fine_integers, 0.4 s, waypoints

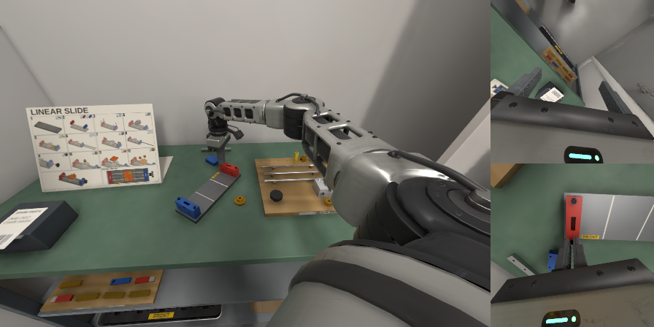R 566 -360 64, 0 0 -100, -53 85 0, 7. L 420 262 301, 0 0 -100, 0 100 0, 110. Base. Head -43 36. Camera 104 -60 442, 59 -55 -59, -68 -73 0
56624,-35971,6395,-8678,30192,5,651,42011,26164,30115,-20,31411,1,11000,0,0,0,-7494,6278

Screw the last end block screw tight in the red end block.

56630,-35981,6395,-8960,30109,-1,2151,42013,26168,30109,-21,31412,1,11000,-8,-4,-2,-7490,6278
